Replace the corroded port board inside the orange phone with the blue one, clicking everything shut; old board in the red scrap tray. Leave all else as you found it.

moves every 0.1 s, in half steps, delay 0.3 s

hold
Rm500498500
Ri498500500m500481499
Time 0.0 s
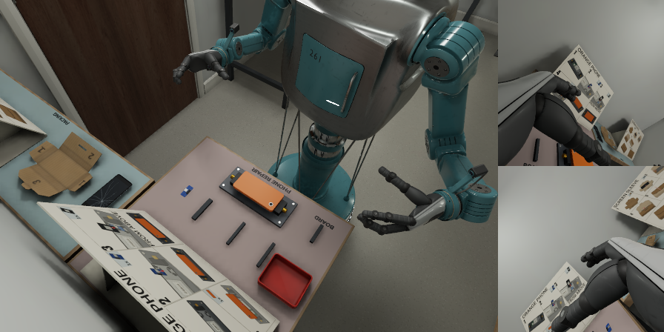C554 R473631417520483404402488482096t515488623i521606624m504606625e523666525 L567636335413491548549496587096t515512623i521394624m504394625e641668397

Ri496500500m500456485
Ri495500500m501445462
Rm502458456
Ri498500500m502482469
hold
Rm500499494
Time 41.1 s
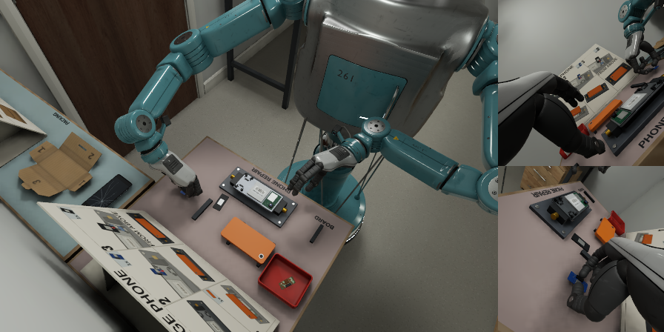C554 R462680363500600500581500442004t518533606i518560608m507543567e464629440 L535663355445573460559568543072t515497624i521410625m504410626e629633335

R584490508
R593498509
R596500509
R591500510502502499500
R584500508
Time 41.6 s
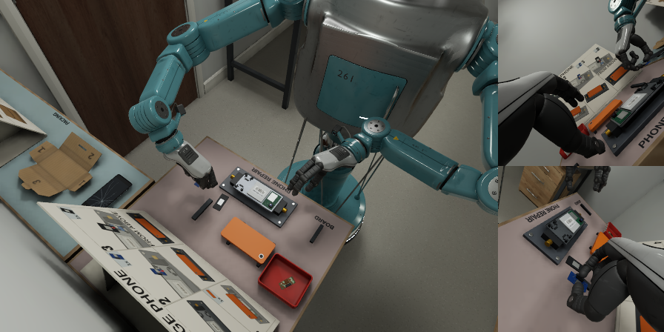C554 R474673364499600500581500441004t518533606i518560608m507544565e462627445 L535663355445573460559568543072t515497624i521410625m504410626e629633335

R566504506
R546512504499500498500
R527512503
hold
hold
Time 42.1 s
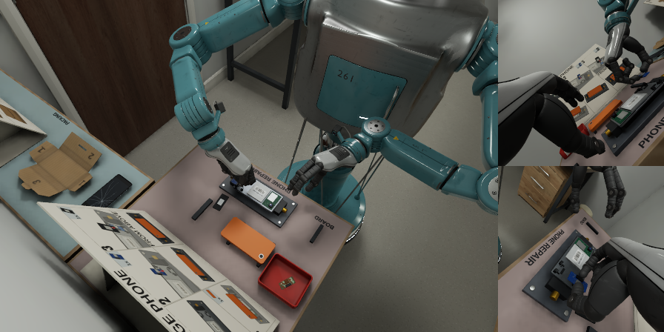C554 R495673366500600500580501440004t518533606i518560608m507544565e462630447 L535663355445573460559568543072t515497624i521410625m504410626e629633335

hold
hold
R500502500
R497502500
hold
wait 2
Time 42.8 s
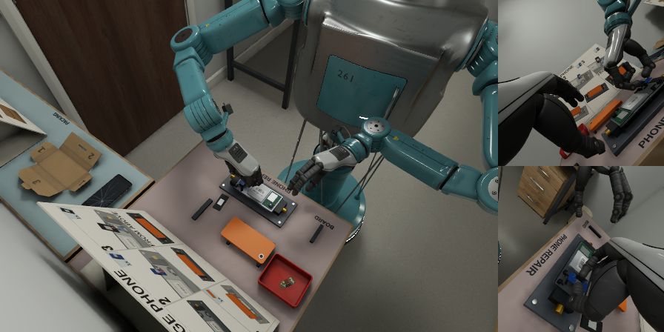C554 R500674366500600500580500440004t518533606i518560608m507544565e463631447 L535663355445573460559568543072t515497624i521410625m504410626e629633335

R500508500502502499500
R498514501503504497500
R500518500503504497500e500500500
R500514500
R499508498
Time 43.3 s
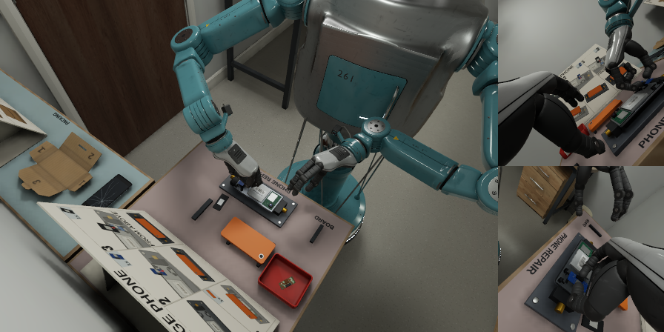C554 R500676367501600501580500440004t518533606i518560608m507544565e463631448 L535663355445573460559568543072t515497624i521410625m504410626e629633335

hold
R500502500
hold
Ri500497499
Rt500501500i500499500
Rt500499500i500501500
Rt500498500
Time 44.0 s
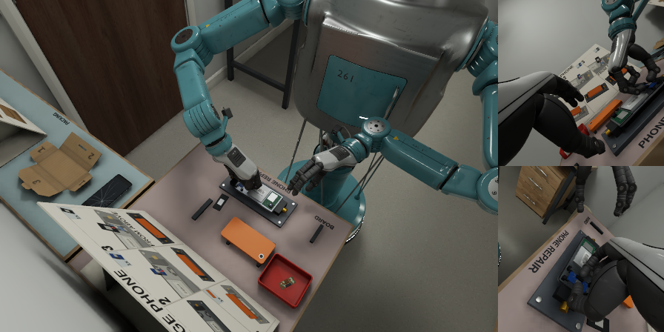C554 R500678367502600501579500439004t518533606i518560607m507544565e463632448 L535663355445573460559568543072t515497624i521410625m504410626e629633335

Rt500497500i500503500
hold
R500500500t500499500
R499494498496498498500
R499488498492496497500
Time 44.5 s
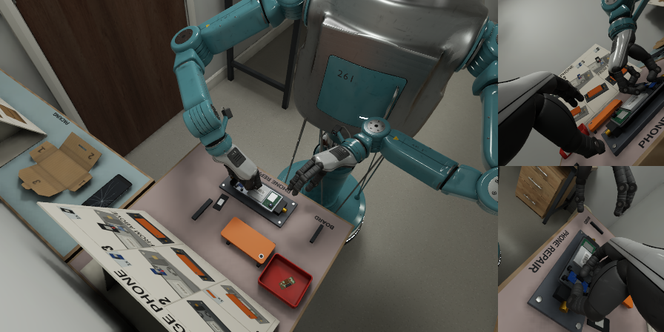C554 R500678367502600501579500439006t518531606i518561607m507544565e463632448 L535663355445573460559568543072t515497624i521410625m504410626e629633335

R499490498i500501500m500499503
R499494498496498498500m500500506
Rm500500506
R500500500500500500500m500500506
hold
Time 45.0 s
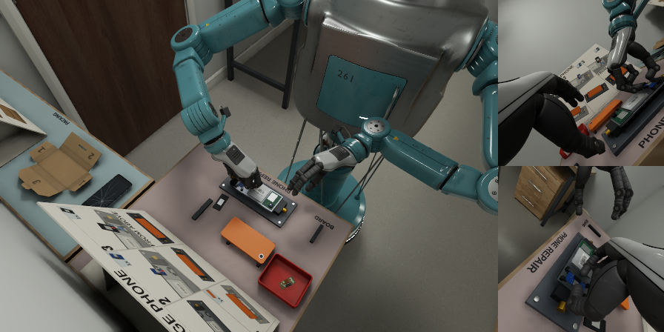C554 R499677366503600498580496440009t518530606i518563607m507544565e463632449 L535663355445573460559568543072t515497624i521410625m504410626e629633335

Rm500500503
hold
hold
hold
R503500500i499500500
hold
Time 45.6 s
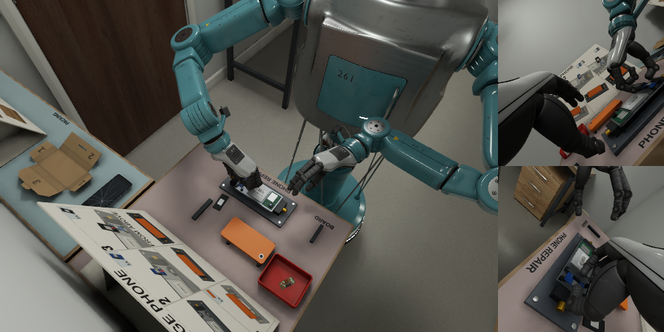C554 R499676366503600497580496440009t518530606i518564607m507544574e463632449 L535663355445573460559568543072t515497624i521410625m504410626e629633335

hold
hold
Rt500505500i501495500
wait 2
Ri500495500
Rt500501500
Rt499502500i500495500
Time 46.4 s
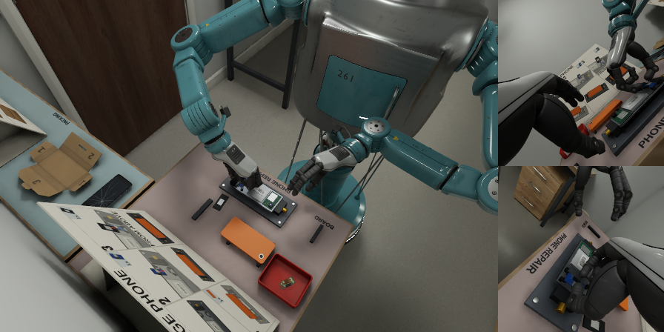C554 R500676366503600497580496440004t518533606i518560608m507544574e463632449 L535663355445573460559568543072t515497624i521410625m504410626e629633335

Rt500502500i501495500
Rt500503500
Rt500503500i500497500
Rt500504500
R499504498t500504500i500499500
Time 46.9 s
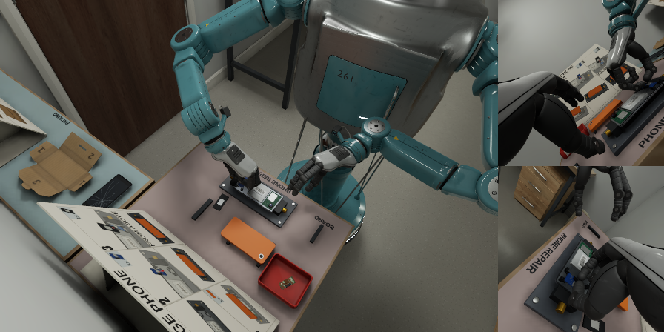C554 R500676366503600497580496440000t517536606i519554608m507544574e463632449 L535663355445573460559568543072t515497624i521410625m504410626e629633335

R499510498t500504500
R498516501t500501499i500497499
R498524504t501506496i501493496m500500498
R497532505t503516489i504484489m500500497
R497538508t504522485i505479484m500500497
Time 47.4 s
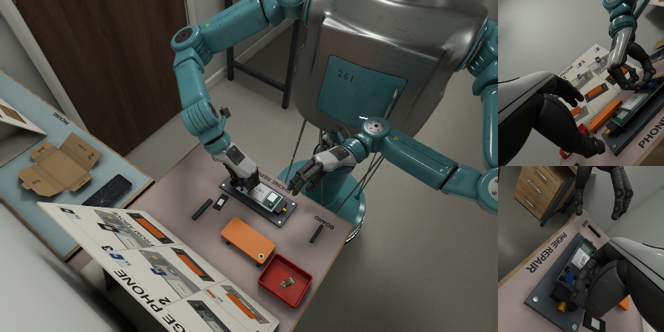C554 R500677366503600497580495440000t518540607i519552608m507544574e463632449 L535663355445573460559568543072t515497624i521410625m504410626e629633335

R495540510i505480486m500500497
Rm500500497
R495540510t504522485i505480485m500500497
Ri505479485m500500497
Rt504523484i505479484m500500497
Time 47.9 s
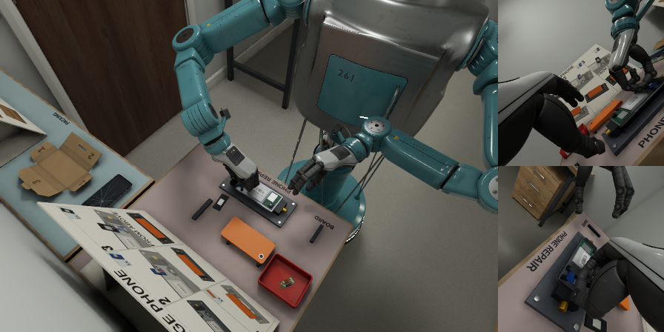C554 R500678366504600495580494440000t517541605i520551606m507544571e463633450 L536663355444573460559568543072t515497624i521410625m504410626e629633335

Rm500500497
Ri505478483m500500497
R497530508t504521486i505481486m500500499
R498516504t502508495i502494495m500500502
R498502501t500492501i498510501m499500505
R500492500t500486503i498517502m499500509
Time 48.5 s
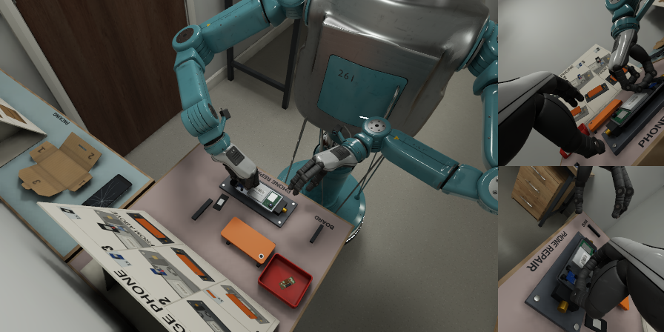C554 R500678366504600495580494440000t517541604i520551606m507544565e463633450 L536663355444573460559568543072t515497624i521410625m504410626e629633335

R497480497501500502500
R491470492505500506500t500491502
R471474483505500506500t500496499
R444488469
R430504463
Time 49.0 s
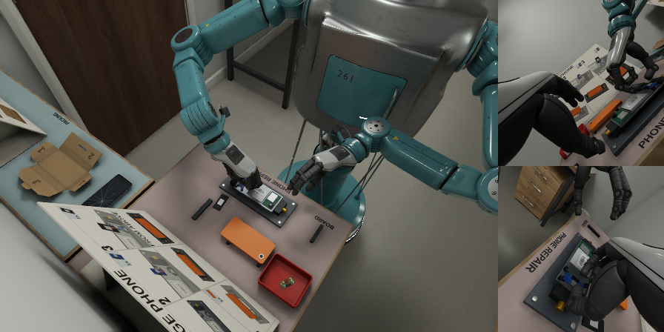C554 R499676366503600498580496440010t517530607i518565607m506544573e463632448 L535663355445573460559568543072t515497624i521410625m504410626e629633335

R434516465
R454526474
R474532486t500500501
R489528494
R496516498
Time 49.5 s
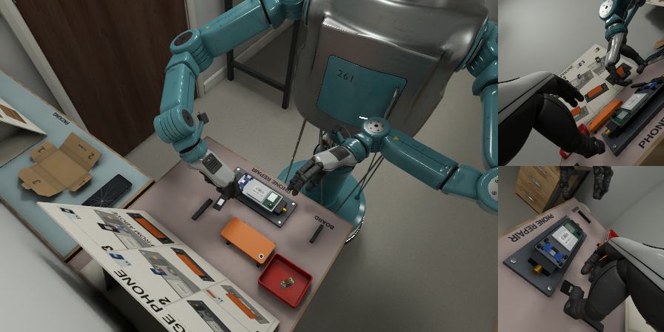C554 R485675358501600500580499440015t518526606i517568608m506544574e464630441 L535663355445573460559568543072t515497624i521410625m504410626e629633335

R500504500
hold
hold
R505506496500504500500
R511510491500510500500
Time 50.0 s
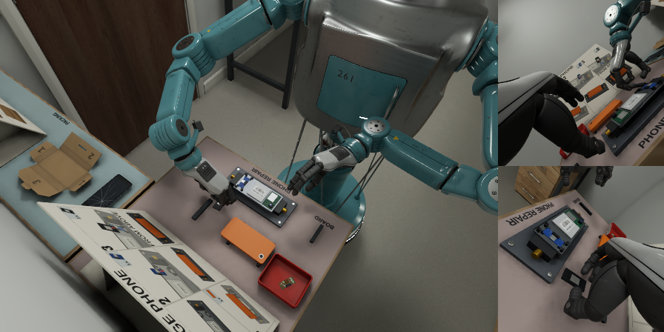C554 R482679357501600500580500440015t518526607i517568608m506544574e465631439 L535663355445573460559568543072t515497624i521410625m504410626e629633335

R512512489500512500500
R509514492498510501500
R506520495500506500500
R502522499
R500514500
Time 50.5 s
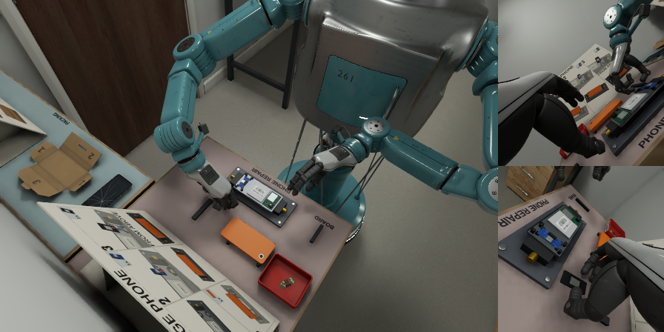C554 R484681355500600500576500435015t518526607i517568608m506544574e466632439 L535663355445573460559568543072t515497624i521410625m504410626e629633335

hold
hold
Rt500505499i500495500
Rt500505500
hold
Rt500502500i500495500
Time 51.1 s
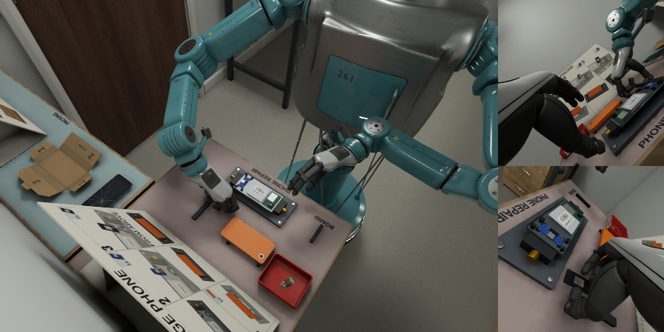C554 R485684355500600500575500434015t518526607i518568607m506544574e467634439 L535663355445573460559568543072t515497624i521410625m504410626e629633335

Rt500498500i500499500
Rt500500499i501497499m500500498
R500500500t500501498m500500497
R500492500t500503499i500496499m500500497
R500484500m500500497
R500480500t500503499m500500497
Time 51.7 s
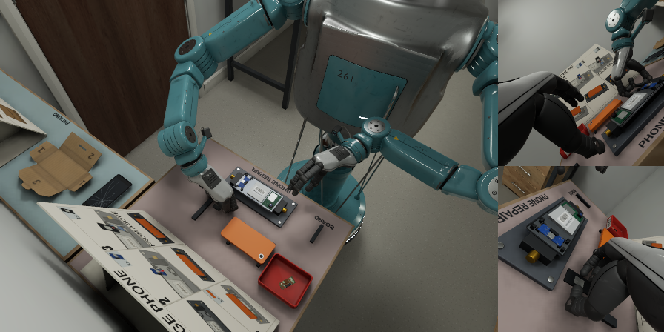C554 R485684355500600500575500434010t518529607i518563608m506544574e467634439 L535663355445573460559568543072t515497624i521410625m504410626e629633335

R500474500t500504499i501496499m500500497e491484502
R500462500i501496498m500500497
R512458511500498500500m500500497
R535462528500494500500
R553476542500490500500m500501498
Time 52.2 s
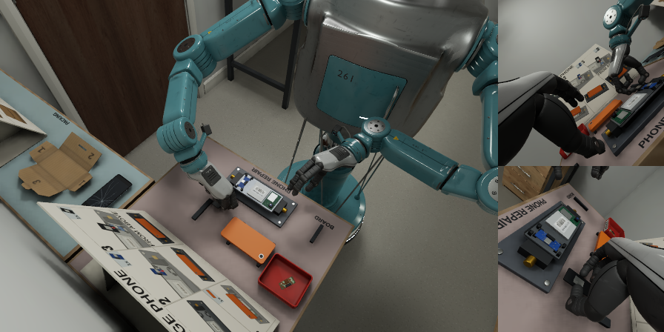C554 R485680355500600500575500434009t518530607i518563608m506544568e465632439 L535663355445573460559568543072t515497624i521410625m504410626e629633335

R561490548500490500500
R553502542500492500500
R539512530502494499500
R523514517
hold
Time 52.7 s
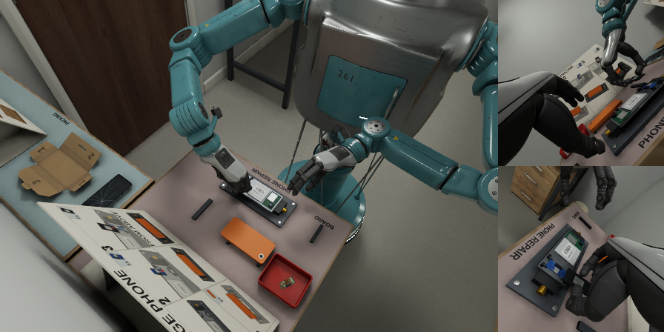C554 R493673361500600500578500438009t518530607i518562608m506545565e463630445 L535663355444573460559568543072t515497624i521410625m504410626e629633335

hold
hold
hold
hold
hold
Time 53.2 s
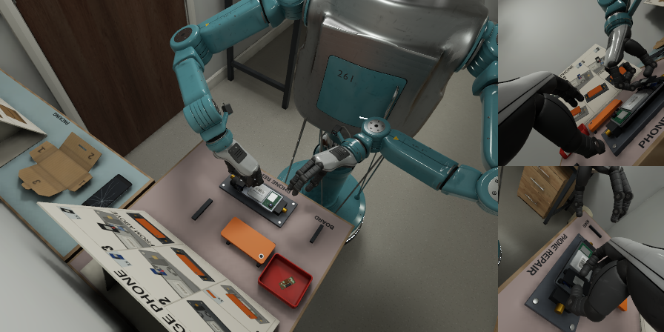C554 R500675367500600500580500440009t518530607i518562608m506545565e463631447 L535663355445573460559568543072t515497624i521410625m504410626e629633335

R499500498
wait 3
R500500500502504499500
R500502500503508497500
R500506500503508497500
R500508500503506497500
R500510500
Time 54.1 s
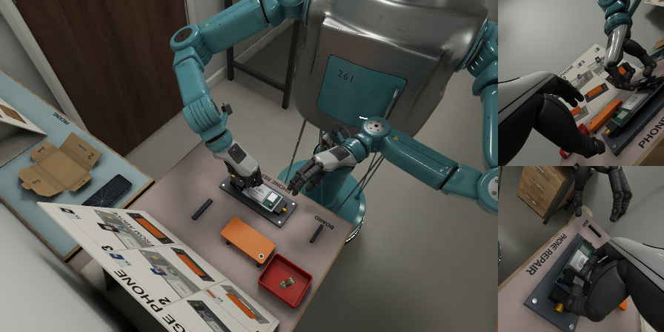C554 R500675366501600501580500439009t518530607i518562608m506545565e463631447 L535663355445573460559568543072t515497624i521410625m504410626e629633335

R502510499
R500508500
hold
R500502500
hold
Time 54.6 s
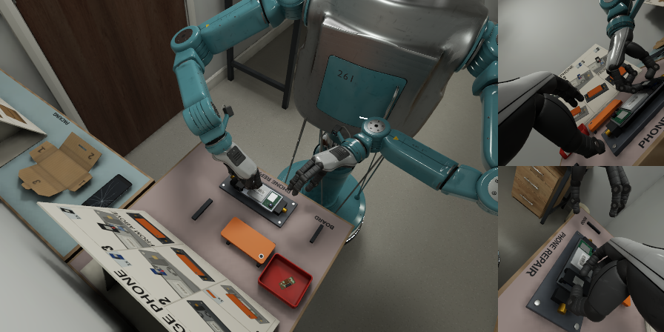C554 R500677366503600503577500436009t518530607i518562608m506545565e463632447 L535663355445573460559568543072t515497624i521410625m504410626e629633335

Rt500503498i500497499
Rt500501500i500499500
Rt500499500i500501500
Rt500498500
Rt500497500i500502500
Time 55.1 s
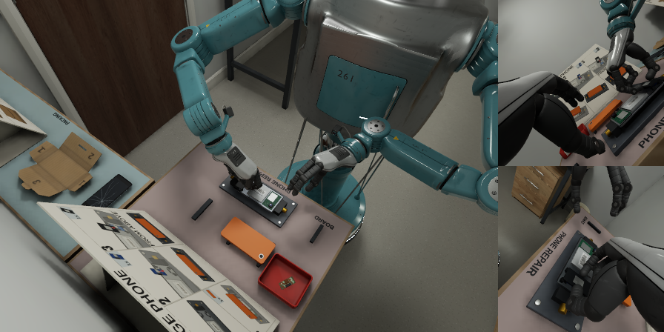C554 R500677366502600503577500436009t518530607i518563608m506545565e463632448 L535663355445573460559568543072t515497624i521410625m504410626e629633335

Rt500497500i500503500
Rt500499500m500499504
Rm500499506
R500498500m500499507
R499494498494494500500m500500505
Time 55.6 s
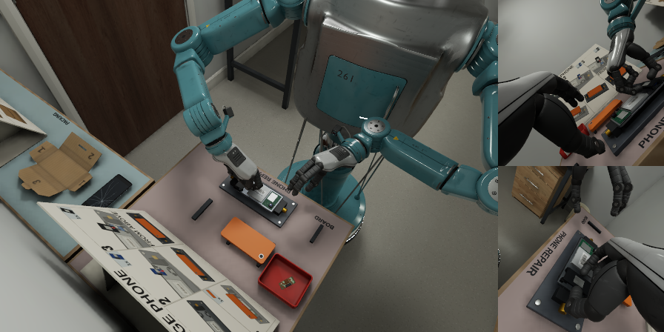C554 R500677366502600503577500436013t518527607i518565608m506545565e463632448 L535663355445573460559568543072t515497624i521410625m504410626e629633335

R497490497489490499500m500500503
R497492500490492498500m500500502
hold
hold
hold
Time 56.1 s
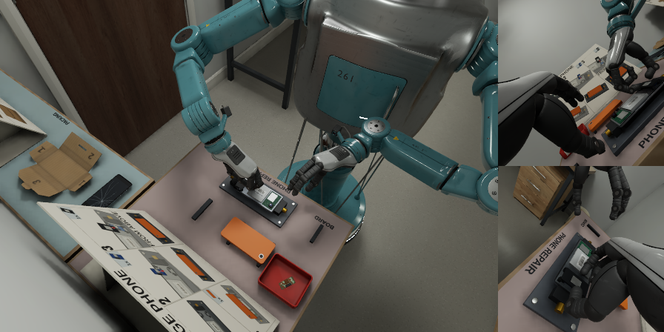C554 R500676366503600498580496440013t518527607i518566608m506544573e463632448 L535663355445573460559568543072t515497624i521410625m504410626e629633335

Rt500505500i500495500
hold
Rt500505500i500495500
Ri500495500
Ri501495500
Rt500502500i501495500
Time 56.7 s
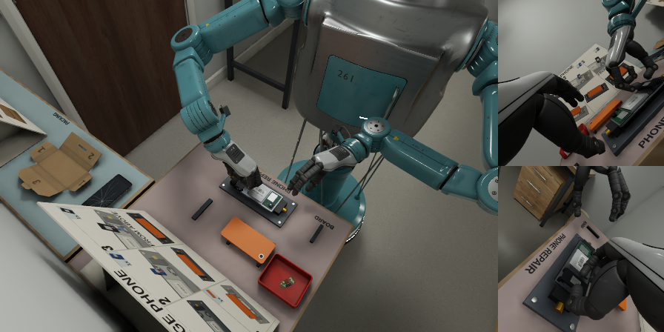C554 R499675366503600497580495440007t518531607i518562608m506544574e463632449 L535663355445573460559568543072t515497624i521410625m504410626e629633335

Rt500503500i501495500
Rt500503500i500495500
Rt500503499i500495499
Rt500503499
Rt500503500
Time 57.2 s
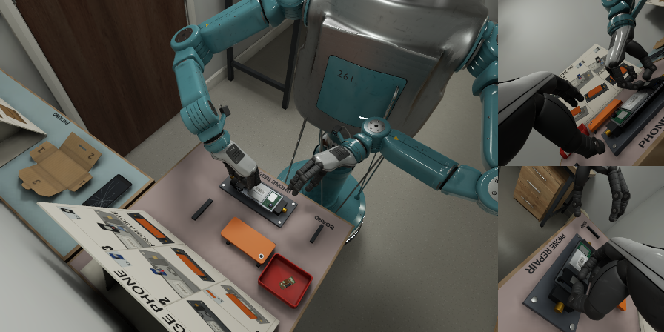C554 R500675366503600497580495440000t518535607i519555608m506544574e463632449 L535663355445573460559568543072t515497624i521410625m504410626e629633335

Rt500503500i500499500
R500504500t500504500
R500510500t500505500
R500516500t501503498i501496498
R500522503t500501498m500500497
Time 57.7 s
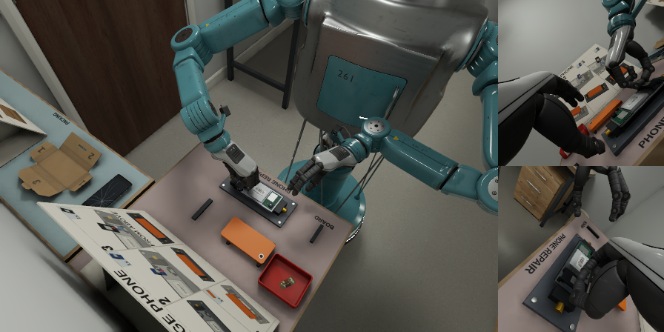C554 R500675366503600497580495440000t518539607i519552608m506544574e463632449 L535663355445573460559568543072t515497624i521410625m504410626e629633335

R497530505t502511493i503488493
R497538508t503520486i504481486m500500497
R495540510t505525482i506477482m500500497
R496540511m500500497
R496538511m500500497
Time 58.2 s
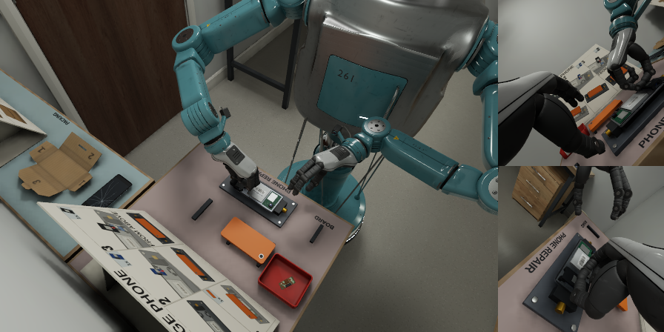C554 R500677366504600495580494440000t518540605i520551606m506544571e463633449 L536663355444573460559568543072t515497624i521410625m504410626e629633335

Rm500500497
Rm500500497
Rm500500497
Rm500500497
Rm500501498 Li500499500m500501500
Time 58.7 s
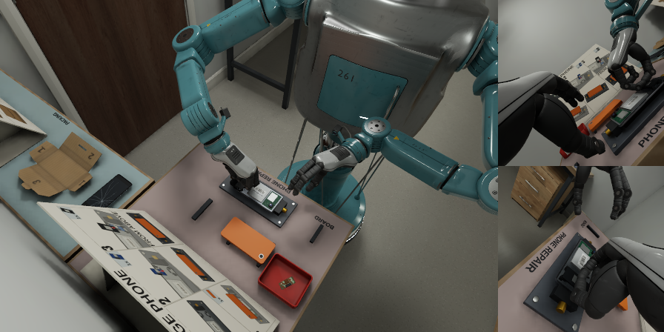C554 R500677366504600495580494440000t518541604i520551605m506544567e463633450 L536663355444573460559568543072t515497624i521410625m504410626e629633335

Rm500501498 Lt500504500i499495500m500513497
Lt500509500i496490500m501535482
Lt500513499i495487499m501541463
Lt500511498i495490498m502531454
Lt500507499m501513468
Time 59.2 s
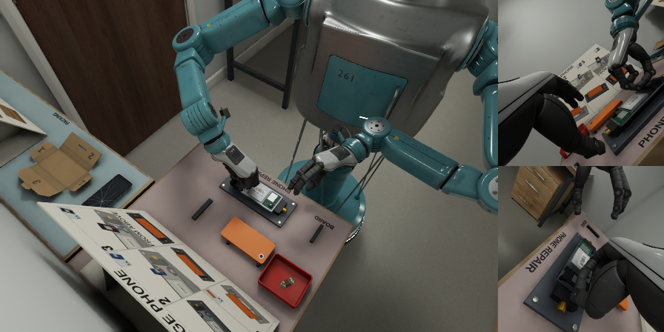C554 R500677366504600495580494440000t518541604i520551606m506545563e463633450 L536663355444573460559568543072t515499624i521407626m504418624e629633335

hold
Ri506478482 Lm500501496
hold
R497530508t504521484i505481485m500500501 Lt500489502i500505502
R498514504t502509493i502492494m500501504 Lt500485502i500511502
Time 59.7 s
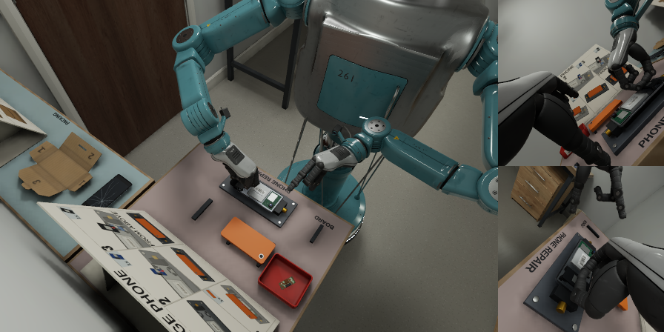C554 R500677366504600495580494440000t518541604i520551606m506545563e463633450 L536663355444573460559568543072t515512623i515394624m506456576e629633335

R500502503t500495501i499507501m500499508 Lt500490501i500511501
R501490502t500489503i499513503m500499509e496488495 Li500505500
R500474500m500499507 L496500495503502500500t500497500i500504500
R500462500t500493501i499508502m500499504 L489500488510502499500t500495500i500506501m500500499
R491458502497502500500t500498500i499502500m500500502 L483500478517500498500t501478500i501523501m500500497
R476460505490508501500 L475498469524500497500t500498500i500502500m501500500
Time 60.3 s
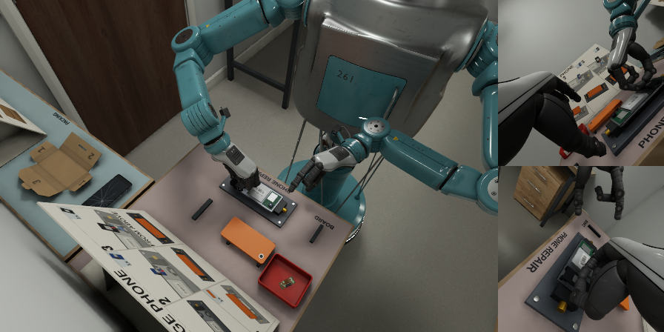C554 R500676366504600497580495440000t518537605i519556606m506544570e463632449 L535663355445573460559568543054t515500625i515406625m506457575e629633335

R461464510483514502500t500501500i500499500 L470498463530502498500t500485499i501515499m500500499
R450472512477520501500i500499500 L466498458533502498500t500511499i500489499m500500501e502468487
R444478515476522503500 L465498457534500497500t500509499e498466486
R441480515474522504500 L463498455534500497500e495468488
R442482516473522502500 L463498455536502498500
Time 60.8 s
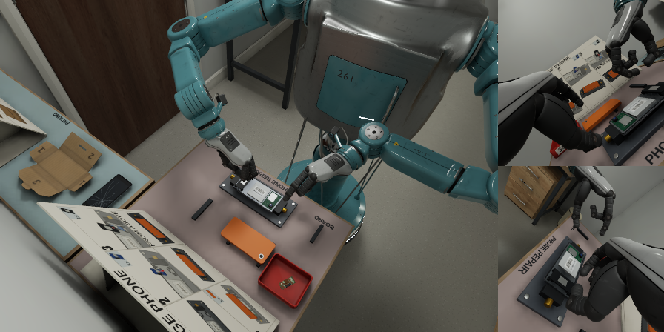C554 R496667367503600492578493437008t518531606i518564608m506543574e460627454 L531663350445579471561561551036t516488625i515418626m506457573e631629333

R444482515474522501500 L463498455536502498500
R448484514477520501500 L463500455536502495500
R455484510479516503500 L463500455536502495500
R465488509484514503500 L463502458534500497500e472466495
R476492505489510502500 L463508461534498497500e463466498
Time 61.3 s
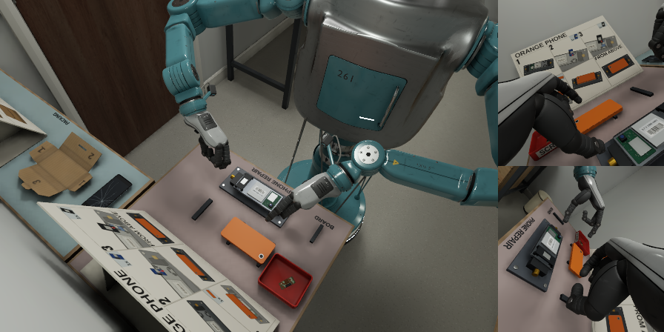C554 R481661370497595469564479426007t518532606i518563608m506544574e459620473 L521663340447585499563540567049t516497624i515409626m506457574e630621330

R487496503 L460518466531496496500
R493500501497502500500 L456530474526492493500
Rt500501500 L461538483520490493500
L470532489515492492500
L482522495509496495500
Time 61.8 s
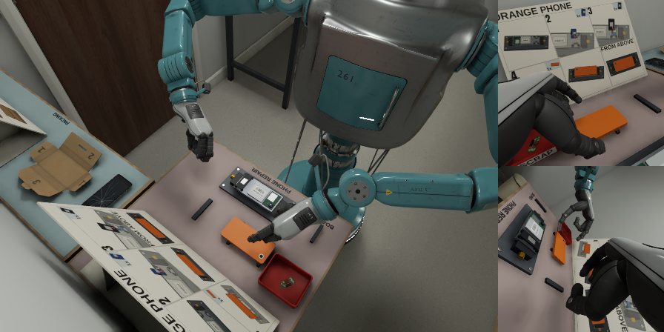C554 R471657371490589456555468423007t518532606i518563608m506544574e459615481 L510664329450582528564513576049t516497624i515409626m506457574e621613329

L490508498
hold
hold
hold
hold
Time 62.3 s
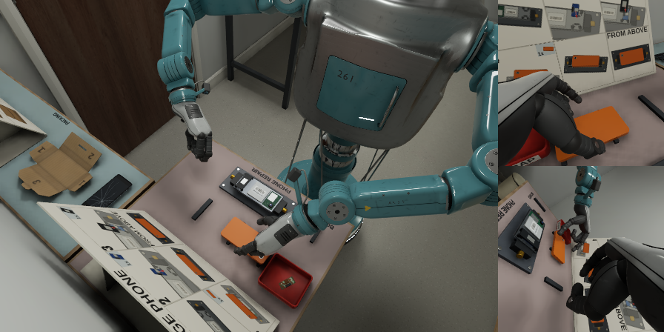C554 R471657371490589456555468423006t518532606i518563608m506544574e459615481 L503671327453581535560500580049t515497624i515409626m506457574e611613332

hold
R503500500
hold
R501502502
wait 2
L500518503500498500500
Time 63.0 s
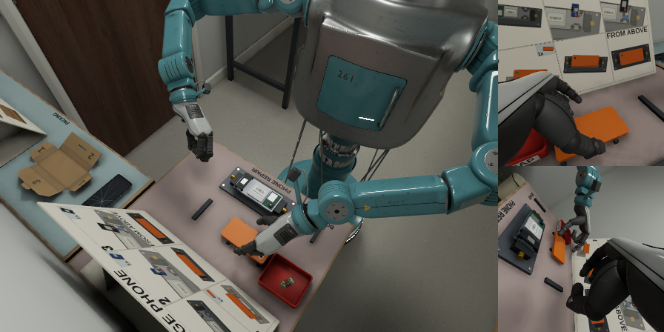C554 R471657371490589456555468423006t518532606i518563608m506544574e459615481 L503671327453581535560500580049t515497624i515409626m506457574e611613332

L500536506
L500542506
L498534501
L500522500e494508505
hold
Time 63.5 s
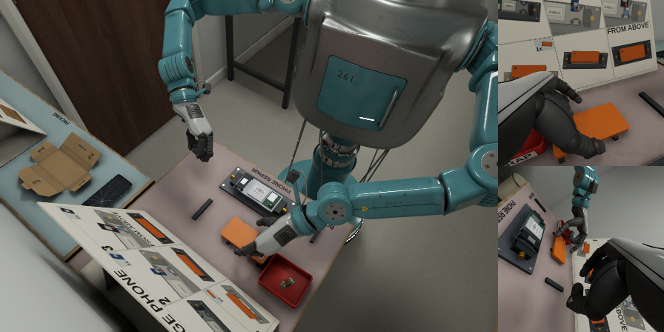C554 R471657372490589456555468423006t518532606i518563608m506544574e459615481 L503675327453581535559500581049t515497624i515409626m506457574e611616333

R500500500
L500500500
Lt500495501i500502500
Lt500493501i500504500
Lt500494500
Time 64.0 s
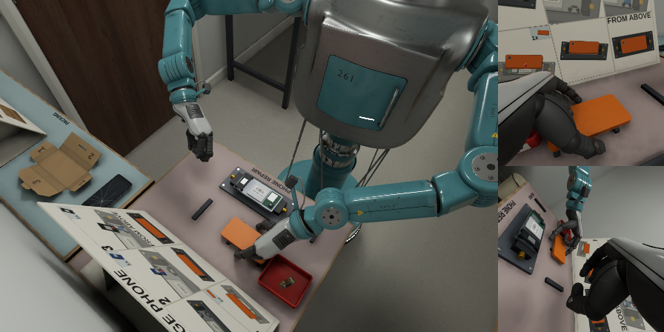C554 R471657372490589456555468423006t518532606i518563608m506544574e459614481 L503679327453581535559500581049t515497624i515409626m506457574e610619334

Li500504500
Lt500497500i500504500
Lt500496500i500504500
Li500504500
Lt500497500i500504500
